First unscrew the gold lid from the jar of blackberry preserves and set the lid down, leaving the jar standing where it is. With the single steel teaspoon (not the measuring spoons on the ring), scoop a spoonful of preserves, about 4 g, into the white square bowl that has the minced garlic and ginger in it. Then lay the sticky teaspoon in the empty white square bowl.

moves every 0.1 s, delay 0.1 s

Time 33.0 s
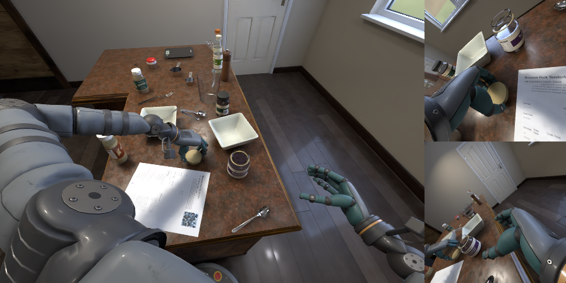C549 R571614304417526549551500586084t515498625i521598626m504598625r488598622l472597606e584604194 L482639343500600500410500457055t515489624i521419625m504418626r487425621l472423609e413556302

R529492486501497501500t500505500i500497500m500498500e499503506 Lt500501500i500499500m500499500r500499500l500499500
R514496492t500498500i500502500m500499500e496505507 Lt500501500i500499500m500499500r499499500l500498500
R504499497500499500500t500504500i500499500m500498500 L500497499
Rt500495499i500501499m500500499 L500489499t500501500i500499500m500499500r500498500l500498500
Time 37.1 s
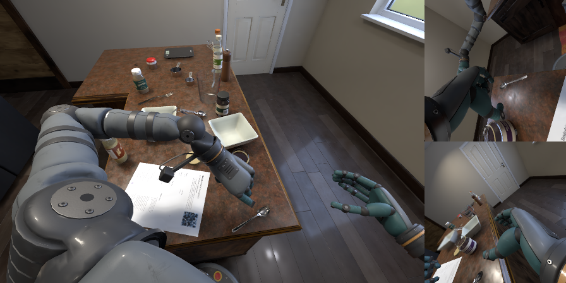C549 R584611299414526545547500589083t515498624i521596625m504596625r488597622l472597606e585604195 L518615296527595515433507574036t515488613i515418613m506457574r490460566l479461559e424566311

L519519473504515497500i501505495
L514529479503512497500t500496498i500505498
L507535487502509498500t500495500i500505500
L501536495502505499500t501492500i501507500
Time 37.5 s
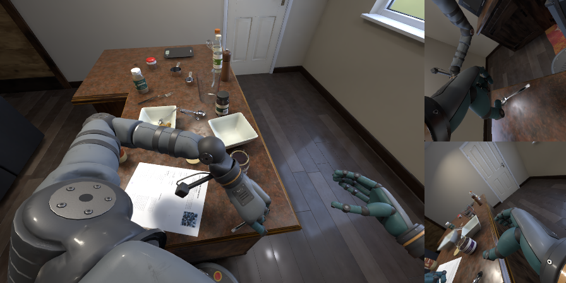C549 R584610299414526545547500589083t515498624i521596625m504596625r488597622l472597606e585604195 L527624286534593514450505586026t516482606i516424607m506457574r490460566l479461559e436576316

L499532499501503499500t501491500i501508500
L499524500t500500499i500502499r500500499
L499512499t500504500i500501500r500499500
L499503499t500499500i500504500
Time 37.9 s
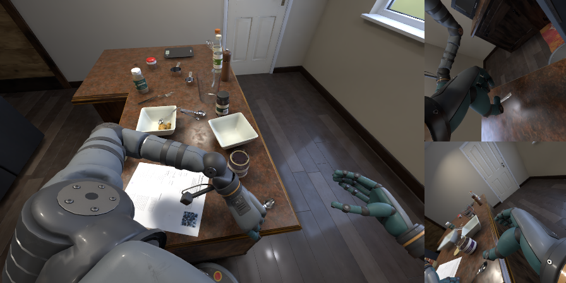C549 R584610298415526545547500589083t515498624i521596625m504596625r488597622l472597606e585604195 L527636285535593514454504588017t517476606i517430607m506457574r490460566l479461559e438582314

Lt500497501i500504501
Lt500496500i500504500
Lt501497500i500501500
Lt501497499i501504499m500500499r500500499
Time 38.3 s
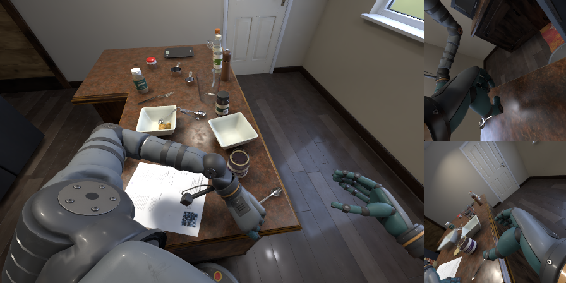C549 R584610299414526545547500589083t515498624i521596625m504596625r488597622l472597606e585604195 L527637285535593514453504588014t517474607i517434608m506457574r490459566l479461559e438582314

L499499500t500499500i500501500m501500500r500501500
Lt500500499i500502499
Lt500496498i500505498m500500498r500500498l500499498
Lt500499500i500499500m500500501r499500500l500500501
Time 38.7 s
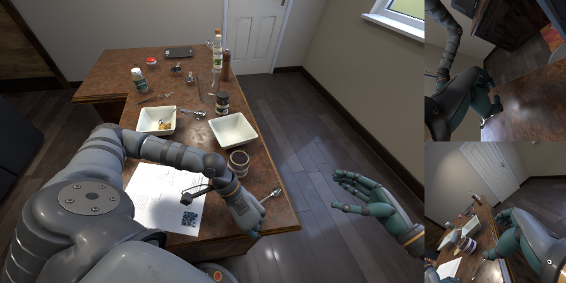C549 R584610299414526545547500589083t515498624i521596625m504596625r488597622l472597606e585604195 L527637285535593514453504588010t517472606i518436607m507457574r490460566l479461559e438582314

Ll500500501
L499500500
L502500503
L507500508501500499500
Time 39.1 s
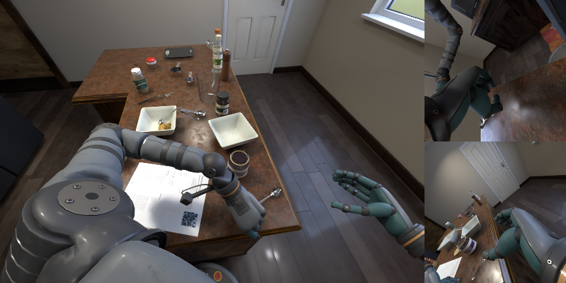C549 R584610299414526545547500589083t515498624i521596625m504596625r488597622l472597606e585604195 L527637286535593514453504588010t517471606i518435607m507457574r490460566l478461560e438582314

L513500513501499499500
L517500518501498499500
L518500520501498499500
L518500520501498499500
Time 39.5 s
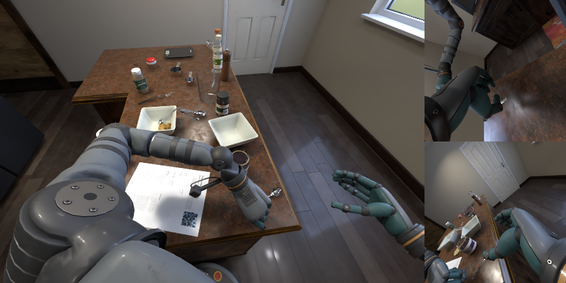C549 R584610299414526545547500589083t515498624i521596625m504596625r488597622l472597606e585604195 L533637293536592515452504588010t517471606i518435607m507457575r490460566l478461560e442583315

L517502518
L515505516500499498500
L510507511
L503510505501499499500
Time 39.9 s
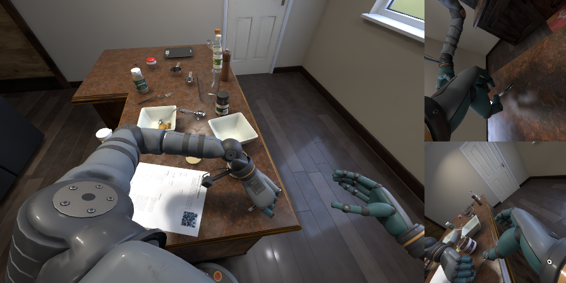C549 R584610298414526545547500589083t515498624i521596625m504596625r488597622l472597606e585604195 L540638301537591516450505587010t517471606i518435607m507457575r490460566l478461560e448585316

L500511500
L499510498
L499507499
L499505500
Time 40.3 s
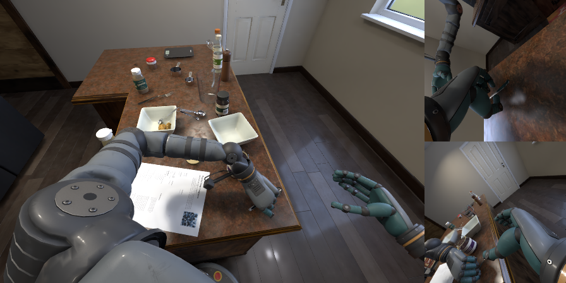C549 R584610298414526545547500589083t515498624i521596625m504596625r488597622l472597606e585604195 L541643301537591517450504586010t517471606i518435607m507457575r490460566l478461560e449587316

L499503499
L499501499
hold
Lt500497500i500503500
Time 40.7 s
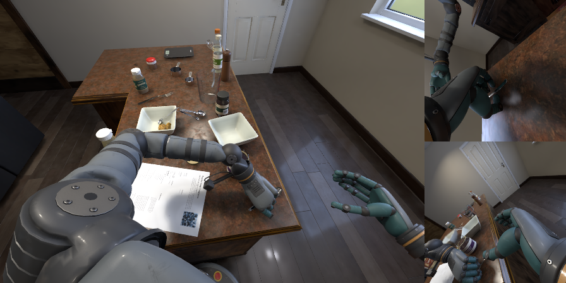C549 R584610298414526545547500589083t515498624i521596625m504596625r488597622l472597606e585604195 L541644301537591517450504586010t517471606i518435607m507457575r490460566l478461560e449587315

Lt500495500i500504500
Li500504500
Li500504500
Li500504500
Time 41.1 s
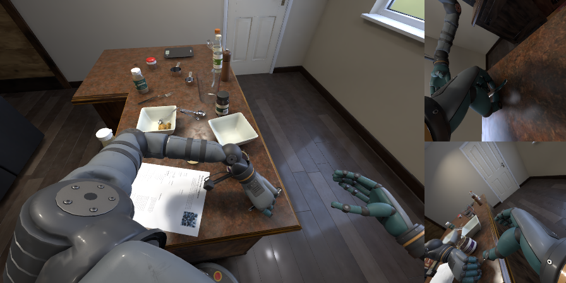C549 R584610298414526545547500589083t515498624i521596625m504596625r488597622l472597606e585604195 L541644301537591517450504586004t517466606i518439607m507457575r490460566l478461560e449587315

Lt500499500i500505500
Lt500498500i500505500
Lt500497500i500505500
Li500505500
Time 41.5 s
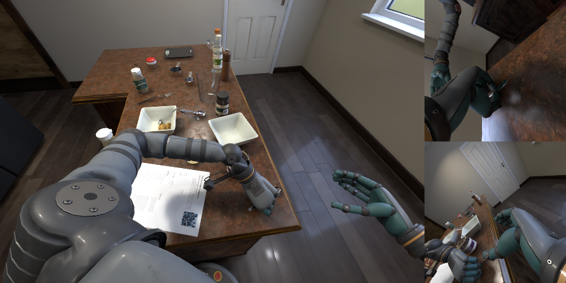C549 R584610298414526545547500589083t515498624i521596625m504596625r488597622l472597606e585604195 L541644301537591517450504586000t517465606i519444608m507457575r490460566l478461560e449587315

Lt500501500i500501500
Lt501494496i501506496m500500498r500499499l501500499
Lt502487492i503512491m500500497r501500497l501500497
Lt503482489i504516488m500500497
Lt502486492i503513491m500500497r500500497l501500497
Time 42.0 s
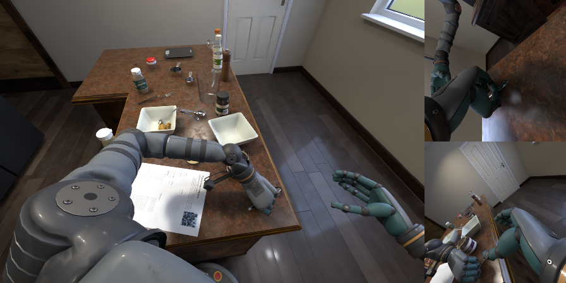C549 R584610298414526545547500589083t515498624i521596625m504596625r488597622l472597606e585604195 L541644301537591517450504586000t517463605i519446607m507457573r490460565l479461558e449587315

Lt501489494i502511493m500500497r500500497l501500498
Lt501493497i502507496m500500497r500500497l501500498
L499501499500500500500t501496499i501505498m500500497r500500497l500500498
Lt500498500i499503499m500500497r500499498l500499498
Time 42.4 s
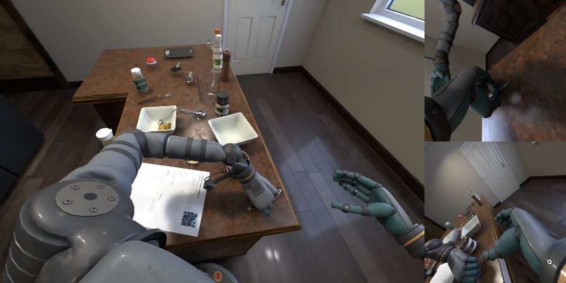C549 R584610298414526545547500589083t515498624i521596625m504596625r488597622l472597606e585604195 L541644301537591517450504586000t518463605i520446607m507457569r490460561l479461555e449587316

L499501500m500499499l499499500
Lm500499501r499499501
Lm500500502r499499502l500500502
L499498500m500500502
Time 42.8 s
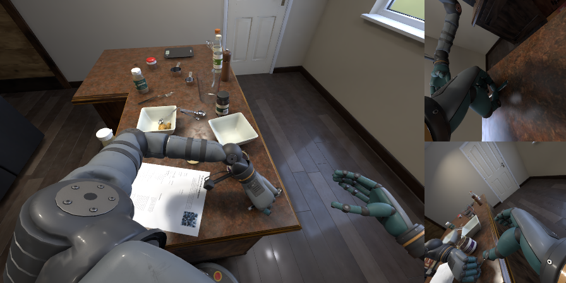C549 R584610299414526545547500589083t515498624i521596625m504596625r488597622l472597606e585604195 L541644301537591517450504586000t517463606i519446608m507456567r490459560l478460554e449587316

L499494500m500500502r500500502
L500491499l501500501
L499490499t501496498i501504498
L499489499e501493504
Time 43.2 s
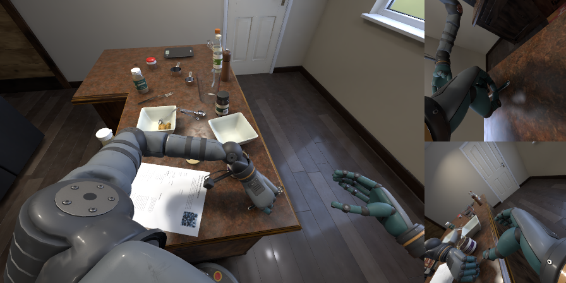C549 R584610298414526545546500589083t515498624i521596625m504596625r488597622l472597606e585604195 L541642301537591517450504586000t517463606i519446608m507456569r490459562l479460556e449587316

L499487499t501495498i501505498m500500499r500500499l500500499
L499479499t501494497m500500498r500499498l500500498
L499472499m500500497r500500497
L500469499t500496498i500503499m500500499
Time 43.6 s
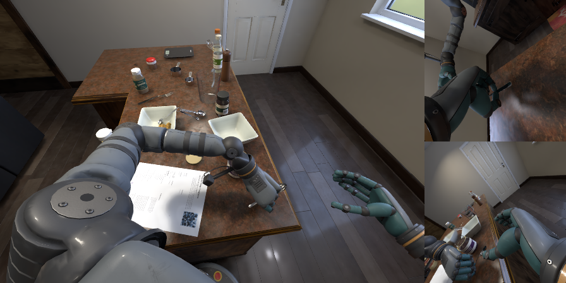C549 R584610298414526545547500589083t515498624i521596625m504596625r488597622l472597606e585604195 L541635301537591517450504586000t518463606i519447608m507456569r490459561l479460555e448583317

L499470499
L499469499r500500501
L499472499
L500484499
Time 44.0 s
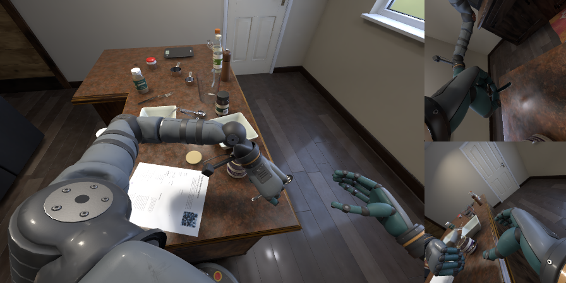C549 R584610298414526545546500589083t515498624i521596625m504596625r488597622l472597606e585604195 L541622301537591517450504586000t517463607i519447608m507456567r490459560l479460554e448578319

L499495499
hold
hold
L497496500497498502500
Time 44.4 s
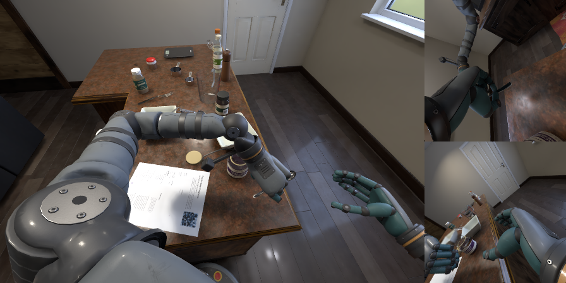C549 R584610298414526545547500589083t515498624i521596625m504596625r488597622l472597606e585604195 L541618301537591517450504586000t517463607i519447608m507456567r490459560l479460554e448577320

L494490501493495505500
L492485502490492508500
L491484502489491509500
L491483502488490509500
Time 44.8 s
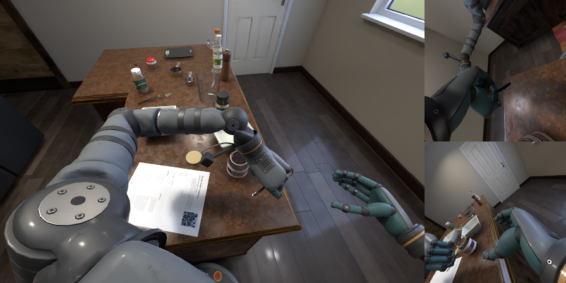C549 R584610298414526545547500589083t515498624i521596625m504596625r488597622l472597606e585604195 L538614302530595511443508582000t517463607i519447608m507456567r490459560l479460554e448575321

L491482503487490510500
L492483504487490510500
L493485505488490509500
L493487505488489509500e501491502
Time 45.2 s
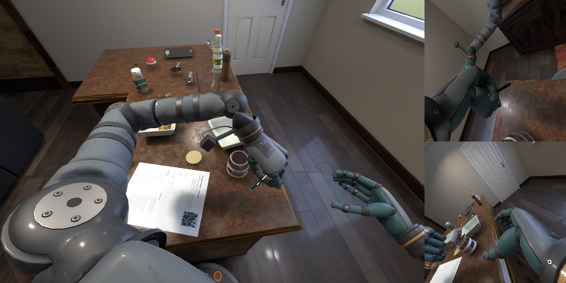C549 R584610298414526545547500589083t515498624i521596625m504596625r488597622l472597606e585604195 L534607303515599495430514570000t517463607i519447608m507456567r490459560l479460554e448572322

L492488506488489510500
L493490506488490510500
L494491507488490510500
L494491508488489510500
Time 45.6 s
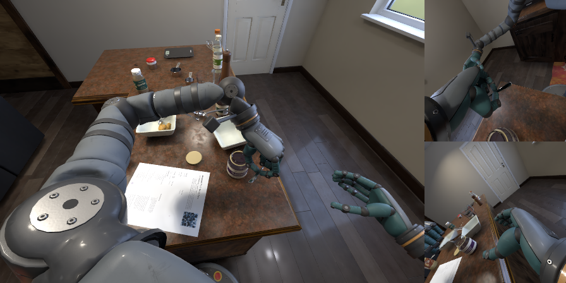C549 R584611298414526545547500589083t515498624i521596625m504596625r488597622l472597606e585604195 L531602305503598478418515555000t517463607i519447608m507456567r490459560l479460554e447569322

L494492508488489509500
L495493509488490509500
L495493509488490510500
L495494510488489510500
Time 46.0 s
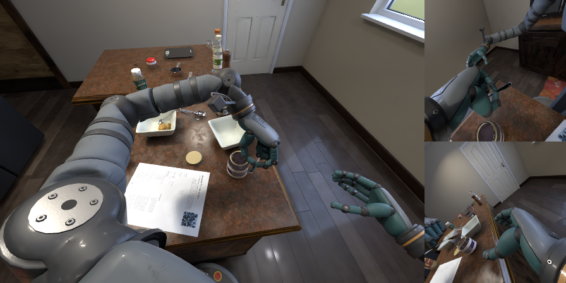C549 R584611298414526545547500589083t515498624i521596625m504596625r488597622l472597606e585604195 L528598308494591460408511538000t517463607i519447608m507456567r490459560l479460554e447568322

L495494511489489510500
L495494511489490509500
L495495511488490509500
L495496513488489510500t502495497m499500501l500500501
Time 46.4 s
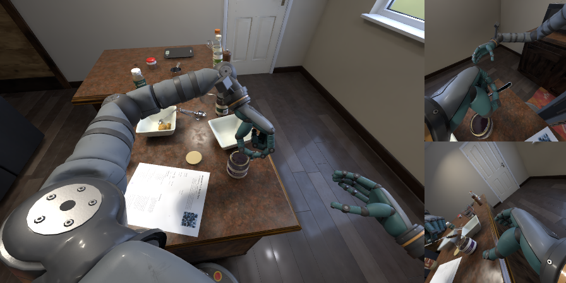C549 R584611298414526545547500589083t515498624i521596625m504596625r488597622l472597606e585604195 L526595313490581442402503521000t517463607i519447608m507456567r490459560l479460554e448567323

L496496513488489510500
L496499513488490509500
L495502513488491508500
L496508510489495505500
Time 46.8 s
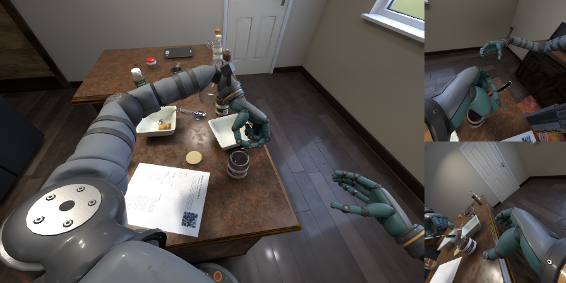C549 R584611298414526545547500589083t515498624i521596625m504596625r488597622l472597606e585604195 L524593318490567426401491506000t518463607i519447608m506456568r490459561l478460555e449567323

L498512505492498502500
L499509501
L500503499499500500500
hold
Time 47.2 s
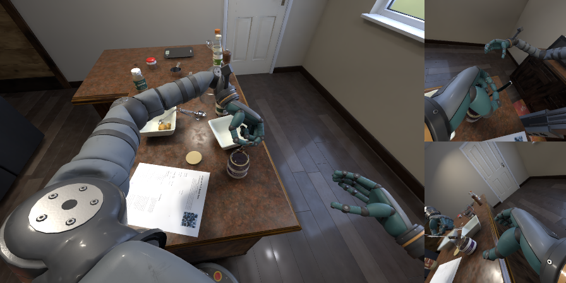C549 R584611298414526545547500589083t515498624i521596625m504596625r488597622l472597606e585604195 L523597321491557418401487502000t518463607i519447608m506456568r490459561l478460555e451570323

hold
hold
hold
L500507500499503498500e510501502
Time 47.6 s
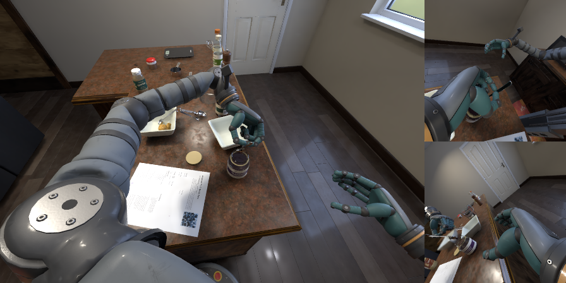C549 R584611298414526545547500589083t515498624i521596625m504596625r488597622l472597606e585604195 L524597321491556418401487502000t518463607i519447608m506456568r490459561l478460555e451570323

L501515502498505496500
L502518502498504498500
L502518501t501495497
L502518500500502501500
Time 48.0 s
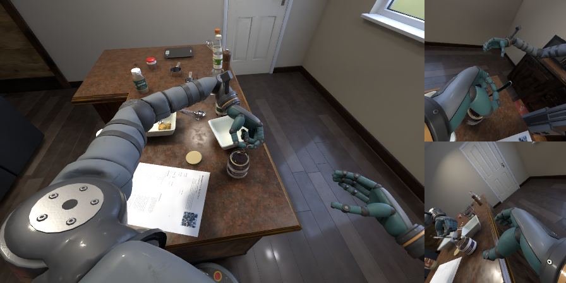C549 R584611298414526545547500589083t515498624i521596625m504596625r488597622l472597606e585604195 L524602322488555417401490507000t518463607i519447608m506456568r490459561l478460555e456572323

L501518499
L502518499500502500500
L502517500500502500500
L501513499500501501500
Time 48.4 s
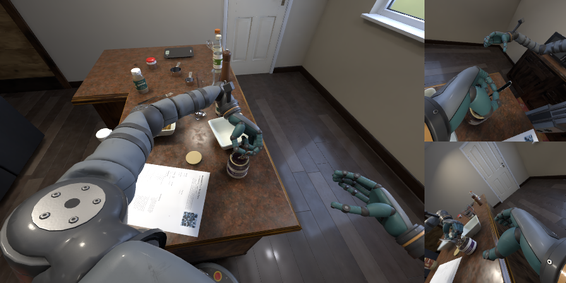C549 R584611298415526545547500589083t515498624i521596625m504596625r488597622l472597606e585604195 L525610323486554417401490510000t518463606i519447608m506456568r490459561l478460555e460575323

L500509499
L499506500504500500500
L499504500508500500500
L498502501510500500500
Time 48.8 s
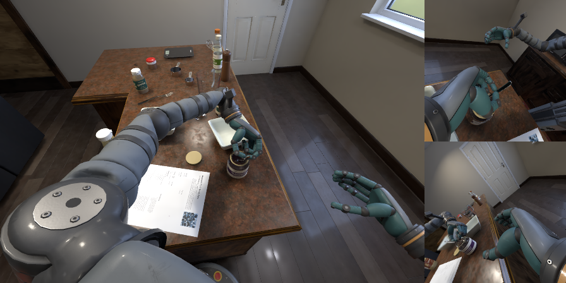C549 R583611298414526545547500589083t515498624i521596625m504596625r488597622l472597606e584604195 L526615323484555418401488511000t518463606i519447608m506456568r490459561l478460555e463577322

L497501501511499500500
L498497497512499500500
L498494492513499500500
L498493490515499500500e481487501
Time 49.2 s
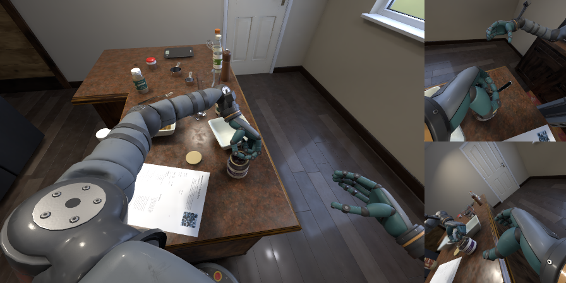C549 R584611298414526545546500589083t515498624i521596625m504596625r488597622l472597606e585604195 L525616324485568428401486508000t518463606i519447608m506456568r490459561l478460555e457574322

L498493489516499500500
L499494488517499500500
L499495486517499500500
L499496485517499500500
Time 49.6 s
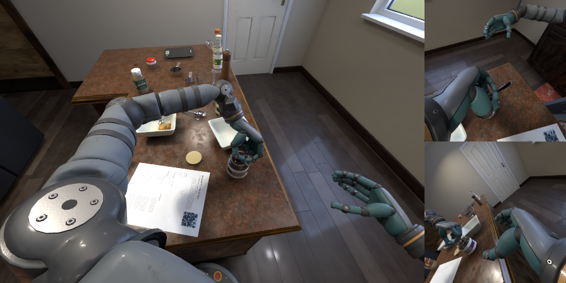C549 R584611298414526545546500589083t515498624i521596625m504596625r488597622l472597606e585604195 L525614320485583446401484503000t518463606i519447608m506456568r490459561l478460555e448569322

L499497485518500500500
L499497487518500500500
L498498489519500499500t500496498i501503498
L498498491519500500500
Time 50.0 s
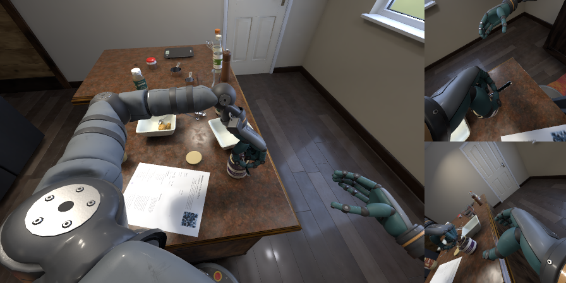C549 R584611298414526545546500589083t515498624i521596625m504596625r488597622l472597606e585604195 L525613315485594471401484498000t518463606i519447608m506456568r490459561l478460555e443565321

L498497493519500500500
L498498495519500500500
L498499496518499500500
L499499497511500500500r500500501
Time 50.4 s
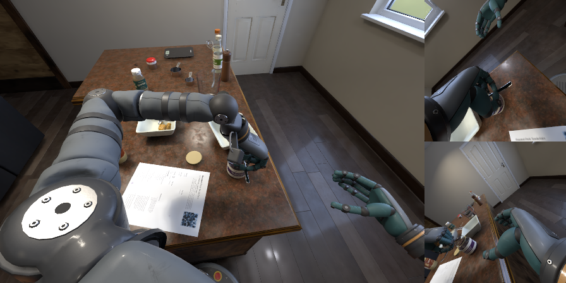C549 R584611298414526545546500589083t515498624i521596625m504596625r488597622l472597606e585604195 L524613314485599499401485494000t518463606i519447608m506456568r490459561l478460555e441563321

L500499498504500500500
hold
hold
Lr500500499
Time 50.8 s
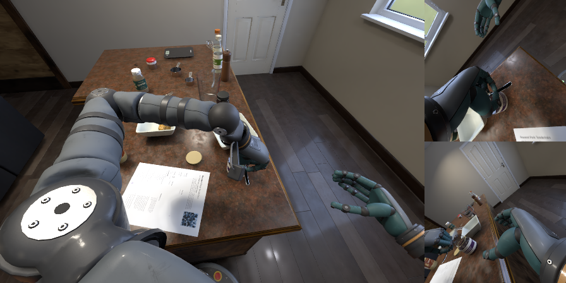C549 R584611298414526545547500589083t515498624i521596625m504596625r488597622l472597606e585604195 L524612314485598509401486491000t518463606i519447608m506456568r490459561l478460555e442563322

hold
hold
hold
hold
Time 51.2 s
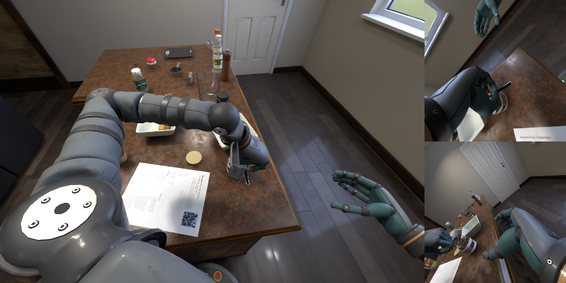C549 R584611298414526545547500589083t515498624i521596625m504596625r488597622l472597606e585604195 L524612314485598509401485491000t518463606i519447608m506456568r490459561l478460555e442563322

hold
L497499503501495500500
L494499507501490500500
L492499510500485500500
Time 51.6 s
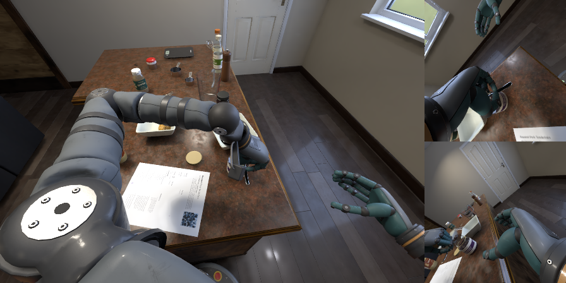C549 R584611298414526545547500589083t515498624i521596625m504596625r488597622l472597606e585604195 L524612314484598509402485489000t518463606i519447608m506456568r490459561l478460555e442563322

L490498513500482500500
L490498515501481500500
L490499516501481501500
L489499516501481501500e498495500
